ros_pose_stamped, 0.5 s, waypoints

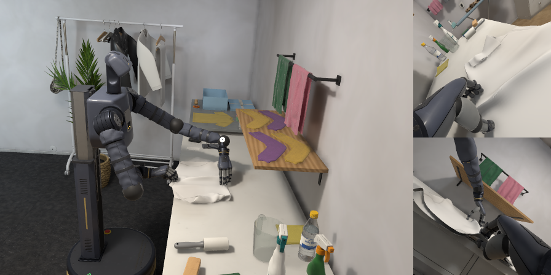R 367 -2 117, 75 7 -66, 65 7 75, 0, tips 18 47 120, 21 62 127, 5 58 125, -13 52 122, -28 53 110. L 634 18 122, 1 -1 -100, -7 100 -1, 70, tips 15 -7 125, 21 -91 126, 4 -93 125, -12 -91 122, -28 -92 108. Base. Camera 495 -1775 1042, 2 94 -35, 100 0 6
right_pose: {position: {x: 0.3671, y: -0.0022, z: 0.1173}, orientation: {x: 0.610, y: 0.676, z: 0.306, w: 0.278}}
right_gripper: {position: 0.0000}
right_thumb: {thumb_x: 0.0184, thumb_y: 0.0469, thumb_z: 0.1205}
right_index: {index_x: 0.0215, index_y: 0.0623, index_z: 0.1266}
right_middle: {middle_x: 0.0051, middle_y: 0.0577, middle_z: 0.1254}
right_ring: {ring_x: -0.0129, ring_y: 0.0524, ring_z: 0.1219}
right_little: {little_x: -0.0278, little_y: 0.0535, little_z: 0.1096}
left_pose: {position: {x: 0.6341, y: 0.0179, z: 0.1222}, orientation: {x: -0.037, y: 0.999, z: -0.003, w: 0.006}}
left_gripper: {position: 0.0698}
left_thumb: {thumb_x: 0.0150, thumb_y: -0.0068, thumb_z: 0.1253}
left_index: {index_x: 0.0207, index_y: -0.0907, index_z: 0.1257}
left_middle: {middle_x: 0.0042, middle_y: -0.0925, middle_z: 0.1248}
left_ring: {ring_x: -0.0125, ring_y: -0.0909, ring_z: 0.1220}
left_little: {little_x: -0.0278, little_y: -0.0920, little_z: 0.1080}
base: {forward: 0.0000, left: 0.0000, turn_left: 0.000}

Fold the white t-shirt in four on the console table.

right_pose: {position: {x: 0.3677, y: -0.0019, z: 0.1161}, orientation: {x: 0.611, y: 0.675, z: 0.305, w: 0.277}}
right_thumb: {thumb_x: 0.0215, thumb_y: 0.0785, thumb_z: 0.1001}
right_index: {index_x: 0.0196, index_y: 0.0326, index_z: 0.1132}
right_middle: {middle_x: 0.0051, middle_y: 0.0441, middle_z: 0.1185}
right_ring: {ring_x: -0.0117, ring_y: 0.0465, ring_z: 0.1189}
right_little: {little_x: -0.0278, little_y: 0.0537, little_z: 0.1096}
left_pose: {position: {x: 0.6345, y: 0.0191, z: 0.1190}, orientation: {x: -0.037, y: 0.999, z: 0.001, w: 0.004}}
left_gripper: {position: 0.0054}
left_thumb: {thumb_x: 0.0163, thumb_y: -0.0384, thumb_z: 0.1195}
left_index: {index_x: 0.0210, index_y: -0.0662, index_z: 0.1233}
left_middle: {middle_x: 0.0043, middle_y: -0.0730, middle_z: 0.1233}
left_ring: {ring_x: -0.0124, ring_y: -0.0794, ring_z: 0.1220}
left_little: {little_x: -0.0277, little_y: -0.0818, little_z: 0.1098}
